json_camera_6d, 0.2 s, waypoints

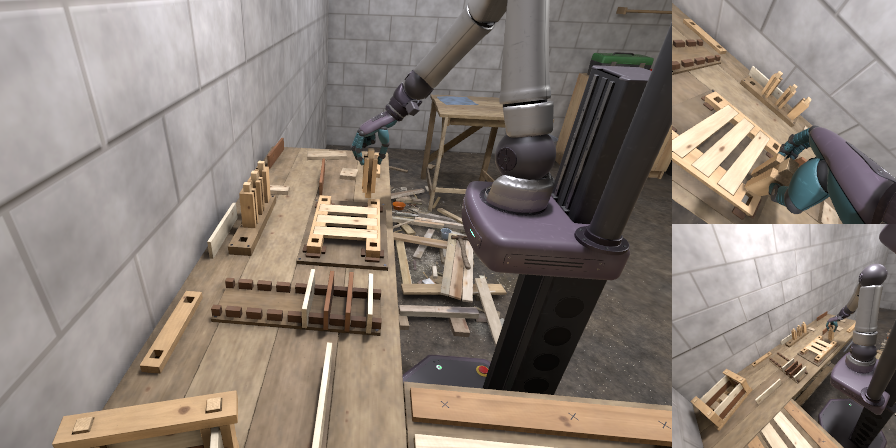R 97 -183 1151, -3 86 51, -100 -3 -1, 31, tips 16 23 124, 24 69 126, 7 69 125, -10 43 56, -22 42 51. Base. Camera 606, 3 -86 -51
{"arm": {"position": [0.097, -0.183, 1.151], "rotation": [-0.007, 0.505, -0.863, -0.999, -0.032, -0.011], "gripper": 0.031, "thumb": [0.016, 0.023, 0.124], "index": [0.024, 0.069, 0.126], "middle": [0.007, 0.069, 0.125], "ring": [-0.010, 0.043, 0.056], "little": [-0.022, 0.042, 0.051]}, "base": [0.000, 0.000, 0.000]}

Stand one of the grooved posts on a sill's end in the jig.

{"arm": {"position": [0.118, -0.174, 1.170], "rotation": [-0.100, 0.508, -0.856, -0.995, -0.072, 0.074], "gripper": 0.016, "thumb": [0.017, 0.041, 0.120], "index": [0.023, 0.060, 0.123], "middle": [0.006, 0.062, 0.123], "ring": [-0.010, 0.042, 0.056], "little": [-0.021, 0.041, 0.051]}, "base": [0.000, -0.001, 0.000]}
